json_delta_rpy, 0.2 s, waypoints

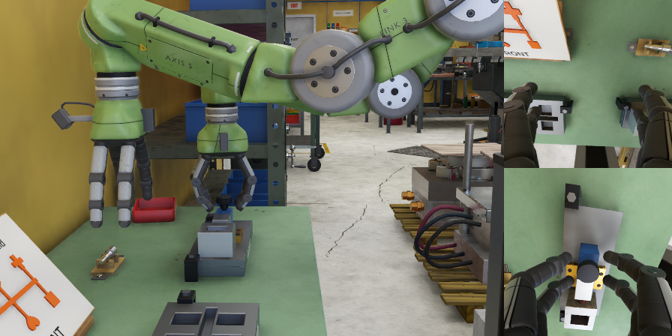R 408 -201 88, 0 1 -100, -99 -13 0, 40, tips 18 -28 147, 18 28 147, -18 28 147, -18 -28 147. L 529 69 152, 0 0 -100, 0 -100 0, 126, tips 18 74 147, 18 -74 147, -18 -74 147, -18 74 147. Base. Camera 323 885 353, 3 -98 -18, -100 -3 -2

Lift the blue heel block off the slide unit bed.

{"right": {"position": {"x": 0.0, "y": 0.1, "z": -11.6}, "rotation": {"roll": 0.0, "pitch": 0.1, "yaw": -8.5}, "thumb": {"thumb_x": 0.0, "thumb_y": 0.2, "thumb_z": 0.0}, "index": {"index_x": 0.0, "index_y": 0.4, "index_z": 0.1}, "middle": {"middle_x": 0.0, "middle_y": -0.5, "middle_z": -0.3}, "ring": {"ring_x": 0.0, "ring_y": -0.3, "ring_z": -0.3}}, "left": {"position": {"x": -0.3, "y": 0.1, "z": 0.2}, "rotation": {"roll": 0.0, "pitch": -0.1, "yaw": 0.0}}, "base": {"forward": -0.2, "left": 0.0, "turn_left": 0.0}}
